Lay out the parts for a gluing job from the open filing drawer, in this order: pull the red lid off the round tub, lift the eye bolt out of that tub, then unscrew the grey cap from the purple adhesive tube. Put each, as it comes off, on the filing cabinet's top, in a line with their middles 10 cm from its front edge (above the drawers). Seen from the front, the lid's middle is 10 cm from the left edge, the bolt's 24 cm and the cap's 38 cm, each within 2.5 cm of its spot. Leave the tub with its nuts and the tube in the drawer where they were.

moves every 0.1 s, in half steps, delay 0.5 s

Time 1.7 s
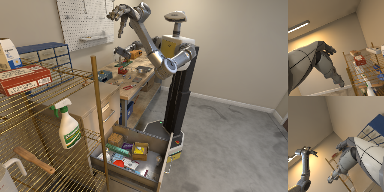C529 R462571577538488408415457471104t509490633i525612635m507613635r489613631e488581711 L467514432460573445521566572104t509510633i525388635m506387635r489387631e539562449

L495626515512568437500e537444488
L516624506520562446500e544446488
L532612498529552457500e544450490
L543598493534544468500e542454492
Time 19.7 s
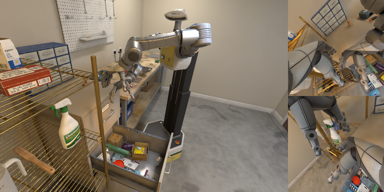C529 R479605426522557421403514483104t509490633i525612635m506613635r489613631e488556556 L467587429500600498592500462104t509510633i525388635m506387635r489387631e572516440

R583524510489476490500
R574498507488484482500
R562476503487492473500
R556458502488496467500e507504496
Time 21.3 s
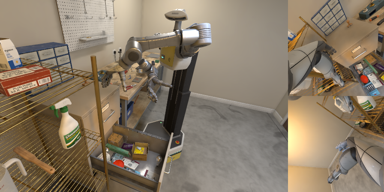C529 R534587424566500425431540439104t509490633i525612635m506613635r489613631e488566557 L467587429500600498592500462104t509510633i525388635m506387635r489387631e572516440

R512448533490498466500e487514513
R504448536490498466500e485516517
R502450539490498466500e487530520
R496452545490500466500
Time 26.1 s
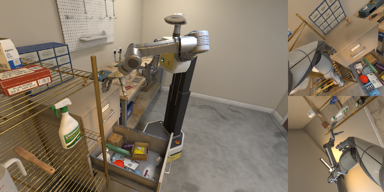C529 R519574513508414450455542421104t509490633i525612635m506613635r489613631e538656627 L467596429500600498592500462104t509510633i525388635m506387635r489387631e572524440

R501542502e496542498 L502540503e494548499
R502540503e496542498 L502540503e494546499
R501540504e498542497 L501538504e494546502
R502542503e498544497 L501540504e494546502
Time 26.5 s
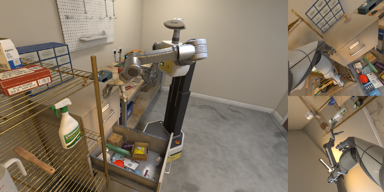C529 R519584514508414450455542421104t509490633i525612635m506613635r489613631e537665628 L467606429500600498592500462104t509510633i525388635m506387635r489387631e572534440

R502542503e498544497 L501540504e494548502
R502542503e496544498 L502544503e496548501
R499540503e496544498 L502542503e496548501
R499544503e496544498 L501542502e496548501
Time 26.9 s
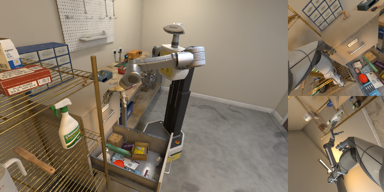C529 R519593513508414450455542421104t509490633i525612635m506613635r489613631e537674628 L467615429500600498592500462104t509510633i525388635m506387635r489387631e572543440

R502542503e498544497 L501540502e496548501
R502544503e499544498 L502542503e496548501
R502542503e496544498 L502542503e496546501
R501544502e496544498 L502542503e496548501
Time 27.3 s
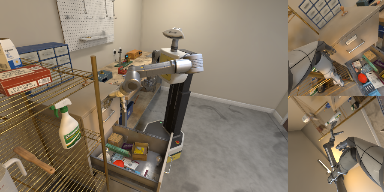C529 R519602514508414450455542421104t509490633i525612635m506613635r489613631e537683628 L467624429500600498592500462104t509510633i525388635m506387635r489387631e572552440

R501542502e498544497 L501540504e496548501
R499540503e498544497 L501540504e496546501
R501542504e499544498 L502540503e496546501
R502542503e499544498 L501540502e496548501
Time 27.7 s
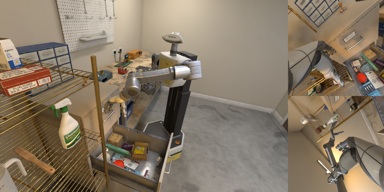C529 R519611514508414450455542421104t509490633i525612635m506613635r489613631e537692628 L467633429500600498592500462104t509510633i525388635m506387635r489387631e572561440

R502542503e498544497 L501540502e496548501
R502542503e496544498 L499544503e494548499
R499542503e496544498 L501542504e496548501
R501538502e498544494 L502536503e496544501
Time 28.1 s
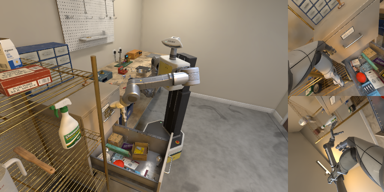C529 R519620513508414450455542421104t509490633i525612635m506613635r489613631e537702628 L467642429500600498592500462104t509510633i525388635m506387635r489387631e572570440

R501528502e500542488 L502526503e497540502
R502518503e499530491 L502518503e497530502
R501510504e498514497
Re498502501
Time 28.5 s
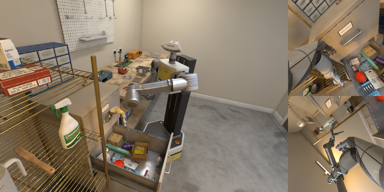C529 R519630514508414450455542421104t509490633i525612635m506613635r489613631e537711628 L467652429500600498592500462104t509510633i525388635m506387635r489387631e572579440

hold
L501500502
hold
hold
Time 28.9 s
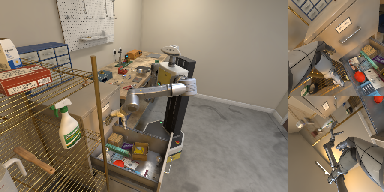C529 R519635513508414450455542421104t509490633i525612635m506613635r489613631e538719626 L467657429500600498592500462104t509510633i525388635m506387635r489387631e572587440

R501502502 L501500504
R501508502e496508498 L501506504e496512501
R502516503e496518498 L502516503e496522501
R502526503e498528497 L501526502e496532501
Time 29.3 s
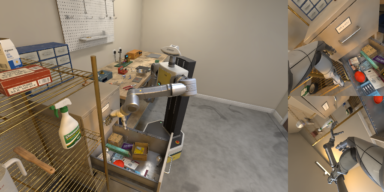C529 R519635514508414450455542421104t509490633i525612635m506613635r489613631e538719626 L467657429500600498592500462104t509510633i525388635m506387635r489387631e572587440

R501534502e498536497 L501532502e496538501
R501542502e499542498 L502542503e496546501
R501548502e497544502 L502548503e494550499
R502554503e495544508 L501554502e494552499
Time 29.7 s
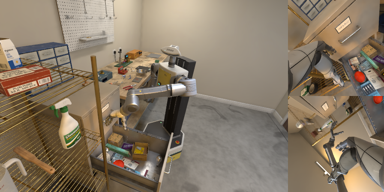C529 R519637514508414450455542421104t509490633i525612635m506613635r489613631e538720627 L467658429500600498592500462104t509510633i525388635m506387635r489387631e572587440

R501550504e496544505 L499548503e494550499
R499546503e498544501 L501544504e494548499
R501540502e498542497 L502538503e496546501
R501540502e498542497 L503540501e496546501
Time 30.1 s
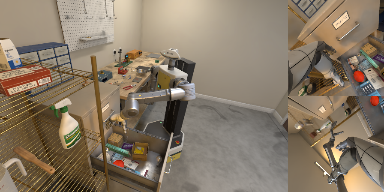C529 R519644514508414450455542421104t509490633i525612635m506613635r489613631e538727627 L467666429500600498592500462104t509510633i525388635m506387635r489387631e572594440

R502540503e497542499 L501542502e496546501
R499542503e497542499 L501542504e496546501
R499540503e498542497 L501538504e496546501
R501542502e498544497 L501540502e496546501
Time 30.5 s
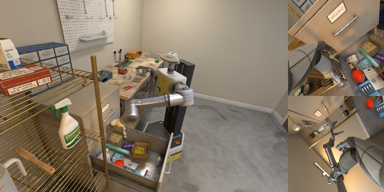C529 R519654514508414450455542421104t509490633i525612635m506613635r489613631e537736628 L467675429500600498592500462104t509510633i525388635m506387635r489387631e572604440

R502542503e498544497 L501540502e496548501
R502544503e499544498 L501542502e496548501
R501540502e499544498 L502540503e497546499
R501540502e498544497 L502540503e497546499
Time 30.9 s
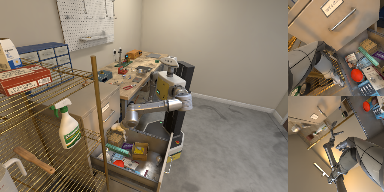C529 R519663514508414450455542421104t509490633i525612635m506613635r489613631e537744628 L467685429500600498592500462104t509510633i525388635m506387635r489387631e571613440

R501540502e498544497 L501540502e496546501
R499544503e497544499 L501544502e496548501
R501542502e499544498 L501540502e496546501
R501542502e499544498 L502540503e496546501
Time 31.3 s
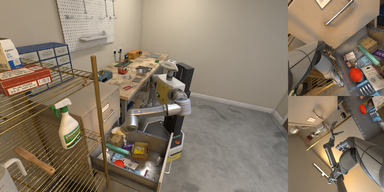C529 R519673514508414450455542421104t509490633i525612635m506613635r489613631e537754628 L467694429500600498592500462104t509510633i525388635m506387635r489387631e571622440

R502544503e498544501 L501542502e496548501
R499544503e498544501 L499544503e496548501
R501540502e499542498 L499540503e496546501
R501540502e498542497 L502538503e497546499
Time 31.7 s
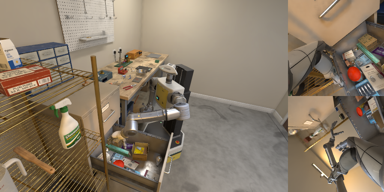C529 R519682514508414450455542421104t509490633i525612635m506613635r489613631e537763628 L467704429500600498592500462104t509510633i525388635m506387635r489387631e572631440

R502540503e499544498 L501538502e497546499
R501542502e499544498 L501542502e496548501
R501542502e499544498 L501542502e496546501
R501538502e498544497 L501538502e497544499
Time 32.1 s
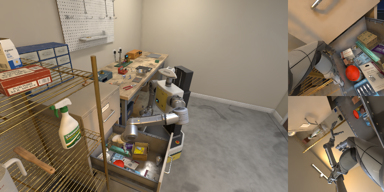C529 R519691514508414450455542421104t509490633i525612635m506613635r489613631e537772628 L467713429500600498592500462104t509510633i525388635m506387635r489387631e571640440

R499530503e499542491 L501528502e498542501
R499520503e501532490 L499518503e498532501
R501512502e499518496 L501508502e496518501
Re500504500 Le496506501
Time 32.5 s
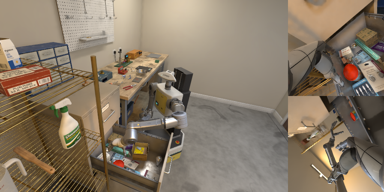C529 R519699514508414450455542421104t509490633i525612635m506613635r489613631e537780628 L467721429500600498592500462104t509510633i525388635m506387635r489387631e571649440

L502500503
hold
hold
hold
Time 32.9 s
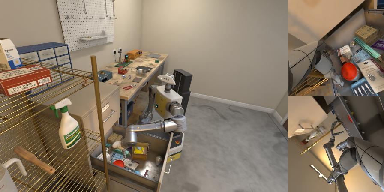C529 R519705514508414450455542421104t509490633i525612635m506613635r489613631e538789626 L467727429500600498592500462104t509510633i525388635m506387635r489387631e572657440

R505486463503496508500e460490464
R510472424507492514500e416476430
R513466403511490517500e400464413
R514472405514490517500
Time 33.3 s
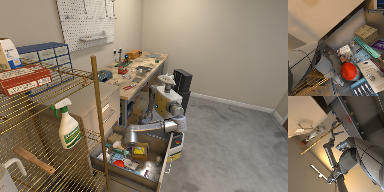C529 R519705514508414450455542421104t509490633i525612635m506613635r489613631e538789626 L467727429500600498592500462104t509510633i525388635m506387635r489387631e572657440

R515480406516492518500
R517484405519492518500
R519490404520494520500
R519492404522496519500e442440423
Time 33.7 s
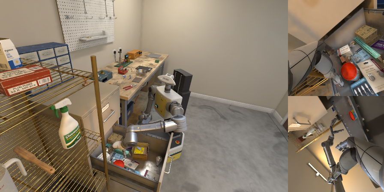C529 R521702504515416448455541421104t509490633i525612635m506613635r489613631e530787620 L467727429500600498592500462104t509510633i525388635m506387635r489387631e572657440

R520496406522496519500
R521498405522496519500
R523506406521498522500
R524510408523500524500
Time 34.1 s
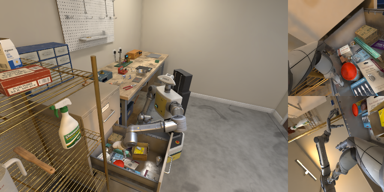C529 R524699484529425440455544422104t509490633i525612635m506613635r489613631e515778603 L467727429500600498592500462104t509510633i525388635m506387635r489387631e572657440

R525516410520500527500e467422435
R525518414519498528500
R521520422515498531500
R518520436512500530500
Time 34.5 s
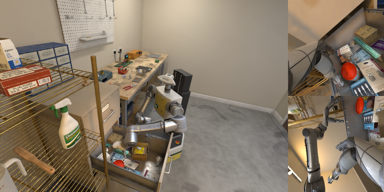C529 R529699464540439432451548428104t509490633i525612635m506613635r489613631e505766588 L467727429500600498592500462104t509510633i525388635m506387635r489387631e572657440

R509512463509500521500
R504504488504500509500
hold
hold
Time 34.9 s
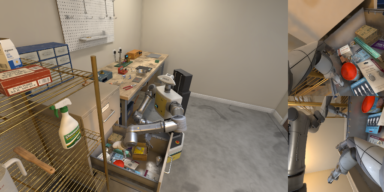C529 R535704445551457426442547433104t509490633i525612635m506613635r489613631e499751575 L467727429500600498592500462104t509510633i525388635m506387635r489387631e572657440

R501498502
hold
R500498500
hold
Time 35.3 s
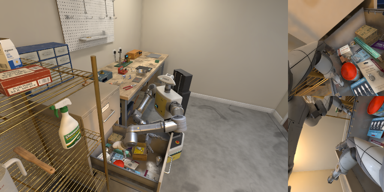C529 R536707438556466424437542435104t509490633i525612635m506613635r489613631e496742569 L467727429500600498592500462104t509510633i525388635m506387635r489387631e572657440

hold
R501498502
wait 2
R501508483504502514500e488468486
R499520462506502527500e483442473
R491526453507502533500
R479530457509502535500
R471532464509504535500
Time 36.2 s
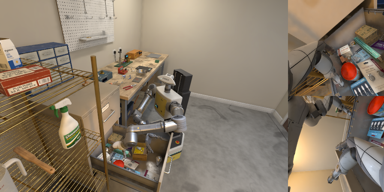C529 R536707438556466424437542435104t509490633i525612635m506613635r489613631e496741568 L467727429500600498592500462104t509510633i525388635m506387635r489387631e572657440

R466534467509504532500
R463540472510506534500e490440480
R459542477510506534500e491440482
R452550481512506533500
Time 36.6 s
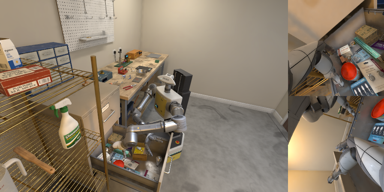C529 R536711431559477423431535437104t509490633i525612635m506613635r489613631e494733564 L467727429500600498592500462104t509510633i525388635m506387635r489387631e572657440

R448560486516506528500
R442568492519506521500
R441570498520508513500
R438560504525512505500
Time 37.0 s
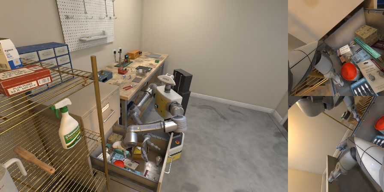C529 R530720423561496421423521440104t509490633i525612635m506613635r489613631e491721560 L467727429500600498592500462104t509510633i525388635m506387635r489387631e572657440

R436544508528514499500
R432514509527518494500e499454491
R429490508526522495500e500468493
R431482512526524500500e499472498
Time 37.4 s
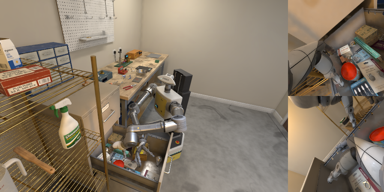C529 R519733420557516419418510444104t509490633i525612635m506613635r489613631e490713558 L467727429500600498592500462104t509510633i525388635m506387635r489387631e572657440

R433482515527522504500e503474493
R429484520525522505500e503474493
R424486523524524508500e503480498
R423498529523524509500e503488498
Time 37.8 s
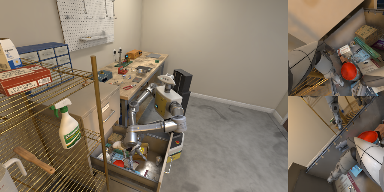C529 R505743420549530418413519455104t509490633i525612635m506613635r489613631e490705556 L467727429500600498592500462104t509510633i525388635m506387635r489387631e572657440

R424514533524524511500e506500498
R423526536521520515500
R430534536519516518500
R454524525512510514500
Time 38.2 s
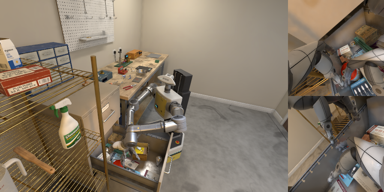C529 R490741422535546418407525474104t509490633i525612635m506613635r489613631e489698556 L467727429500600498592500462104t509510633i525388635m506387635r489387631e572657440

R484508513
hold
hold
hold
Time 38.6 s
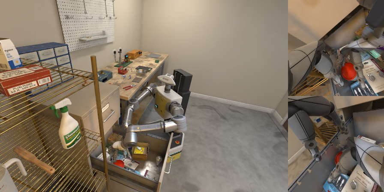C529 R473744428518561423402520493104t509490633i525612635m506613635r489613631e489697556 L467727429500600498592500462104t509510633i525388635m506387635r489387631e572657440

hold
hold
hold
hold
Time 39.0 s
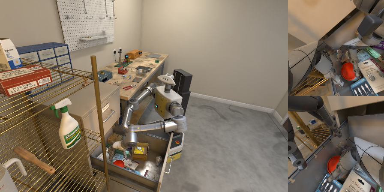C529 R467747431511565425401514498104t509490633i525612635m506613635r489613631e489697556 L467727429500600498592500462104t509510633i525388635m506387635r489387631e572657440

R502500503 L501500502
R502512503e507518496 L501512502e493520500
R502528503e507534496 L501528502e493536500
R501544504e507550496 L501546502e493550500
R499552503e508554495 L499554503e492552498
R501546504500500500500e508550495 L499546503e493550500
R502542503e507546496 L501540502e494548499
R502536503e505544497 L502534503e496544501
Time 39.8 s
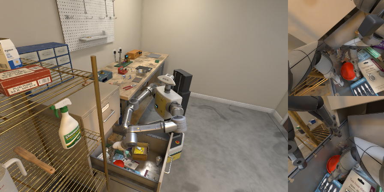C529 R467749431511565425401514498104t509490633i525612635m506613635r489613631e489698556 L467729429500600498592500462104t509510633i525388635m506387635r489387631e572658440

R501538502e507546496 L502538503e496546501
R499538503e505548497 L501540502e494548502
R499538503e503548498 L501540502e496550501
R502530503e503542498 L501530502e496544501
